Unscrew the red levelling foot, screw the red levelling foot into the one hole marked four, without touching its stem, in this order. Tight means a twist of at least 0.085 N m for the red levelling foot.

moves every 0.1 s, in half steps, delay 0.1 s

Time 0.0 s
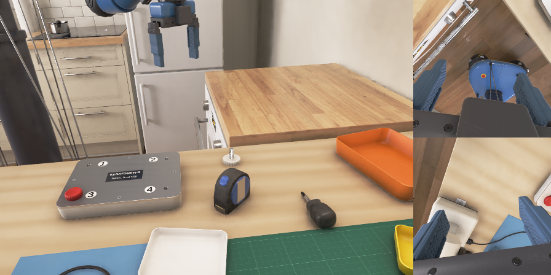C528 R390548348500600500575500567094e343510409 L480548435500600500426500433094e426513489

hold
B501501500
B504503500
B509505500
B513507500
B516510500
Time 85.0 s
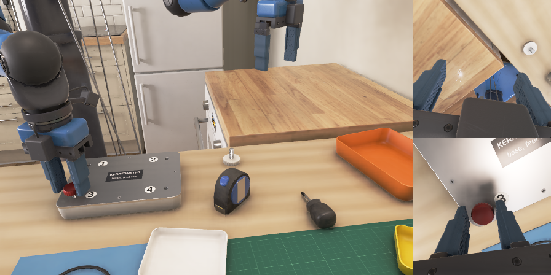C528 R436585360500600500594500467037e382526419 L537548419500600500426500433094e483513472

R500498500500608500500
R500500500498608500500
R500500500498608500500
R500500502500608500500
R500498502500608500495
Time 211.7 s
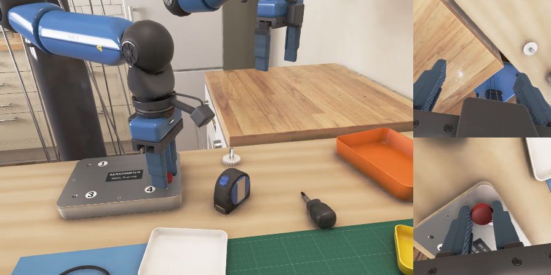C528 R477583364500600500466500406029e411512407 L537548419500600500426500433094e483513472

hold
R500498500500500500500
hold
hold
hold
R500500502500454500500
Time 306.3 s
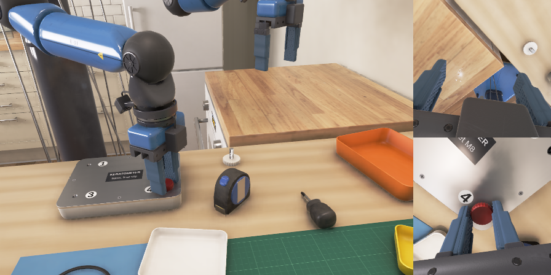C528 R477587364500600500558500581029e412511406 L537548419500600500426500433094e483513472

R500500500500606500500
R500500500500608500500
R500500500500608500500
R500500500500608500500
R500500500500608500500
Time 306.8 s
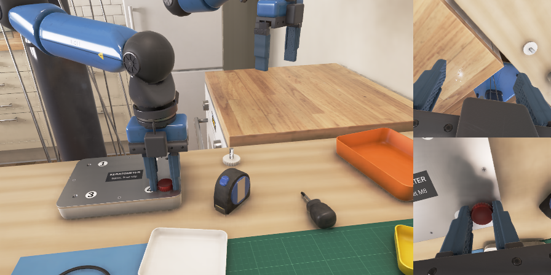C528 R477587364500600500600500491029e412511406 L537548419500600500426500433094e483513472

R500500500500608500500
R500500500500608500500
R500500500500608500500
R500500500500608500500
R500500500500608500500
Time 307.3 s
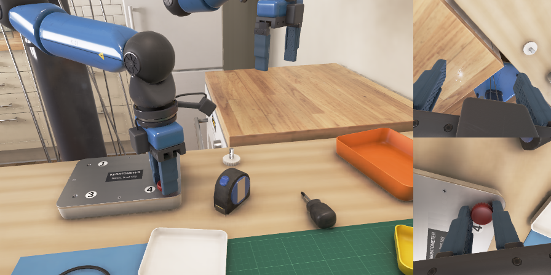C528 R477587364500600500542500409029e412511406 L537548419500600500426500433094e483513472

R500500500500608500500
R500500500500600500510
R500500500500562500508
hold
hold
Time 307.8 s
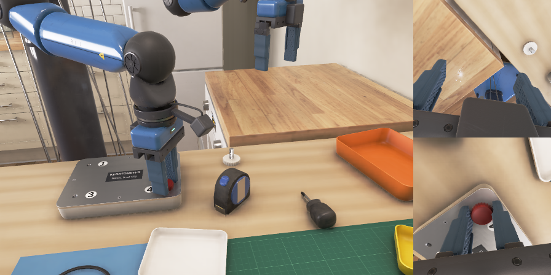C528 R477587364500600500464500407030e412511406 L537548419500600500426500433094e483513472

hold
hold
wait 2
R498500500500454500500
R498500500500408500500
R500498500500394500500
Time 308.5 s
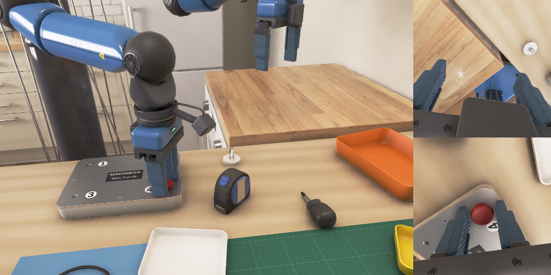C528 R477587364500600500479500402037e412511406 L537548419500600500426500433094e483513472

R500498500500392500500
R500500502500392500500
R498500502500392500500
R498500500500392500500
R500500500500392500500
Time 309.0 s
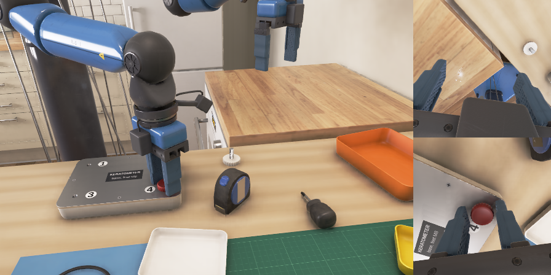C528 R477587364500600500573500432037e411511407 L537548419500600500426500433094e483513472

R500500500500392500500
R500498500500394500500
R500498500500392502500
R498500500500392502500
R500500500500392500500
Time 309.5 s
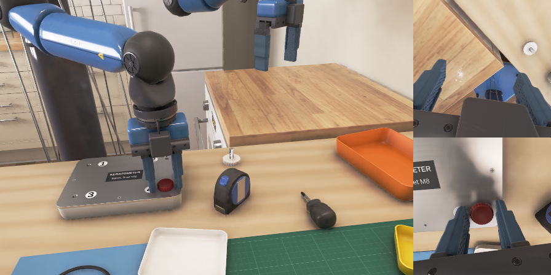C528 R477587364500600500596500529037e412511406 L537548419500600500426500433094e483513472

R500498500500392500500
R500498500500392500500
R500498500500392500500
R500500500500394500500
R500500500500392500500
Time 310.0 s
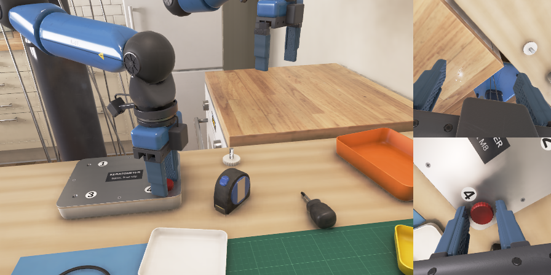C528 R477587364500600500522500597037e412511406 L537548419500600500426500433094e483513472

R498498500500392500500
R498498500500392500500
R500500502500392500500
R500500502500394500500
R500498500500392500500
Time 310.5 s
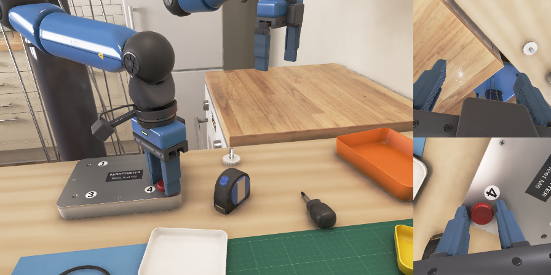C528 R477587364500600500427500568037e412511406 L537548419500600500426500433094e483513472

R500498500500392500500
R500500500500394500500
R500500500500392500495
R500498500500392498500
R500498500500400498495
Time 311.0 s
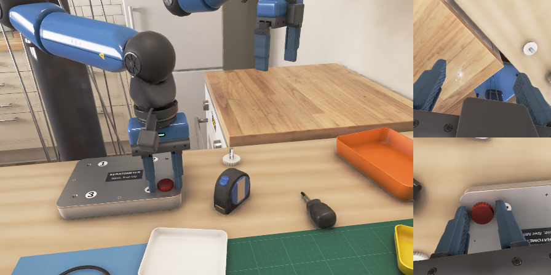C528 R477587364500600500404500471037e412511406 L537548419500600500426500433094e483513472

R498500500500438500495
R498500500500480500495
hold
R500500500500500500495
hold
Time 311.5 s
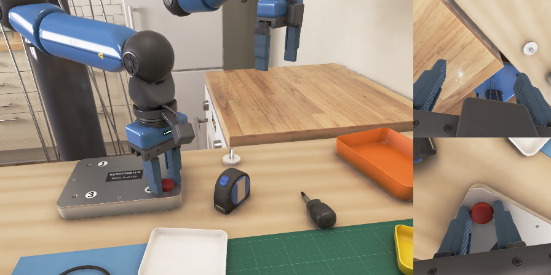C528 R477587364500600500429500430032e411511406 L537548419500600500426500433094e483513472

R500500500500502500495
hold
R500500500500500500495
hold
R500500500500500500504
R500500500500508500500
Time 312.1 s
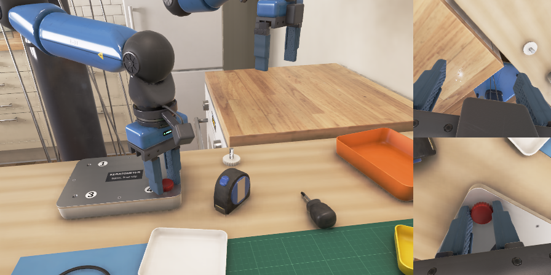C528 R477587364500600500428500430029e412511406 L537548419500600500426500433094e483513472

R500500500500546500500
R500500500500586500500
R500500500500604500500
R500500500500608500500
R500500500500608500500
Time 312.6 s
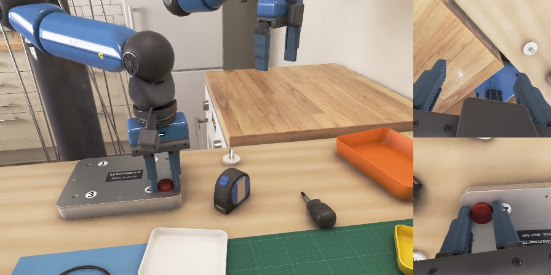C528 R477587364500600500401500489029e411511406 L537548419500600500426500433094e483513472

R500500500500608500500
R500500500500608500500
R500500500500608500500
R500500500500608500500
R500500500500608500500
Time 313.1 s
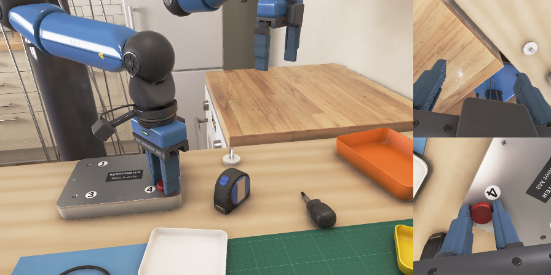C528 R477587364500600500441500581029e412511406 L537548419500600500426500433094e483513472

R500500500500608500500
R500500500500608500500
R500500500500606500500
R500500500500606500500
R500500500500608500500
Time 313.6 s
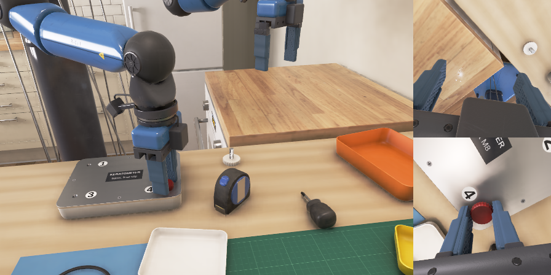C528 R477587364500600500539500592029e412511406 L537548419500600500426500433094e483513472

R500500500500608500500
R500500500500608500500
R500500500500608500500
R500500500500608500500
R500500500500608500500
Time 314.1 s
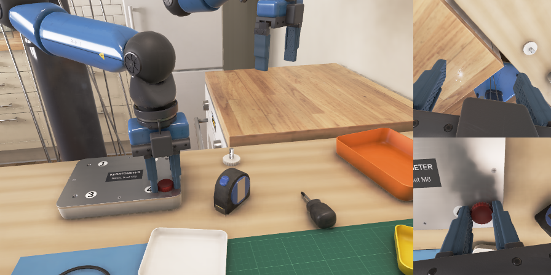C528 R477587364500600500599500512029e412511406 L537548419500600500426500433094e483513472

R500500500500608500500
R500500500500608500500
R500500500500608500500
R500500500500608500500
R500500500500608500500
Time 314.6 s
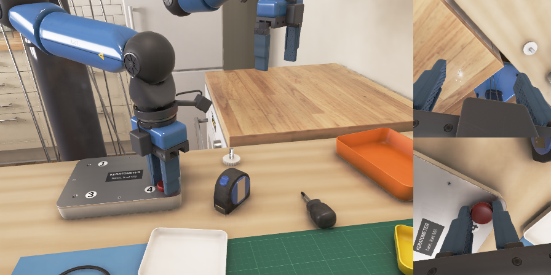C528 R477587364500600500560501420029e412511406 L537548419500600500426500433094e483513472

R500500500500608500500
R500500500500608500500
R500500500500600500510
R500500500500562500508
hold
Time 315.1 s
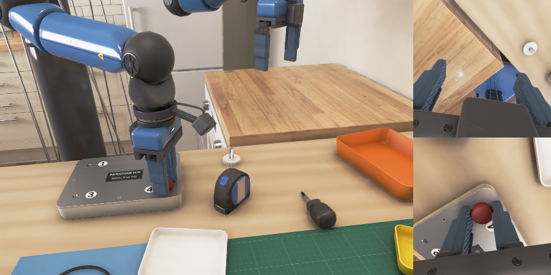C528 R477587364500600500468501405029e412511406 L537548419500600500426500433094e483513472

hold
R500500500500500500500
hold
hold
hold
R500498502500456500500
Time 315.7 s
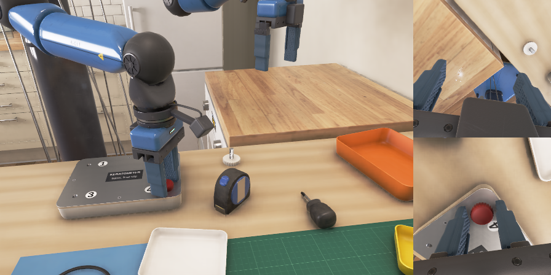C528 R477587364500600500464500407037e412511406 L537548419500600500426500433094e483513472

R500498502500410500500
R500500500500398500500
R500500500500398500500
R498498500500398500500
R498498500500398500500
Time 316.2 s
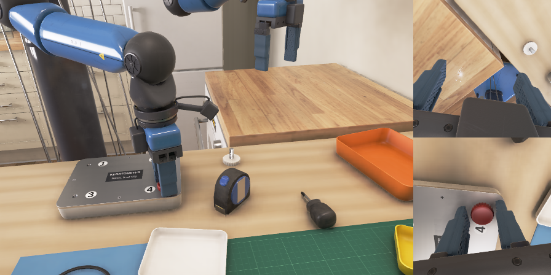C528 R477587364500600500545500411037e412511406 L537548419500600500426500433094e483513472

R500500500500396500500
R500500500500396500500
R500498500500398500500
R500498500500398500500
R500500500500396500500
